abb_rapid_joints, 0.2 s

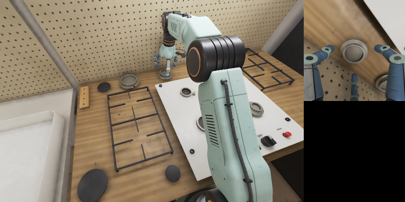R joints 7 37 54 2 77 -111, 617 -72 880, 0 0 -100, -25 97 0, 109, tips 0 -62 147, 54 31 147, -54 31 147. Torso joints 109. Base. Head -17 53. Camera 65 188 1350, 58 -18 -79, -30 -96 0
MoveAbsJ [6.9,36.8,53.6,1.7,77.2,-111.4], vmax, fine, tool0;
g_MoveTo 108.8;
Set_thumb [0.0,-62.2,146.5];
Set_index [54.3,31.2,146.7];
Set_middle [-53.9,31.3,146.7];
Set_torso [109.1];
Set_base [0.0,0.0,0.0];
Set_head [-17.2,52.6];

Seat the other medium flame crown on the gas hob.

MoveAbsJ [6.9,37.5,54.7,1.7,75.4,-111.4], vmax, fine, tool0;
g_MoveTo 83.8;
Set_thumb [0.0,-47.2,146.5];
Set_index [44.3,25.2,146.7];
Set_middle [-43.9,25.3,146.7];
